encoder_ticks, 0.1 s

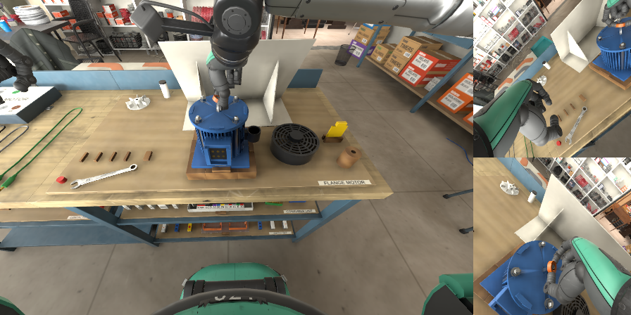R joints 117 29 -90 111 73 -80 74, 479 23 196, 1 1 -100, 98 20 1, 7, tips 16 31 105, 18 61 107, 6 45 63, -10 43 56, -22 42 51. L joints 150 95 -101 128 96 -91 25, 377 329 274, -1 0 -100, -98 17 1, 11, tips 18 -29 107, 17 -66 108, 7 -43 74, -10 -41 66, -21 -39 59. Torso joints 225. Base. Head -2 43. Camera 145 -3 408, 62 -2 -78, -3 -100 0
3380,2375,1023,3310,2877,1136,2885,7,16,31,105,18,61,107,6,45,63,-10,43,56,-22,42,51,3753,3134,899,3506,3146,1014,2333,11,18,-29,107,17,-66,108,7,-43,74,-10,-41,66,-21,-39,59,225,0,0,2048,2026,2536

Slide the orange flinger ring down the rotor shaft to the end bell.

3371,2376,1016,3311,2870,1147,2869,0,21,51,96,23,41,94,6,45,63,-10,43,56,-21,41,51,3751,3133,897,3506,3144,1017,2333,11,18,-29,107,17,-66,108,7,-43,74,-10,-41,65,-22,-39,59,226,0,0,2048,2026,2536
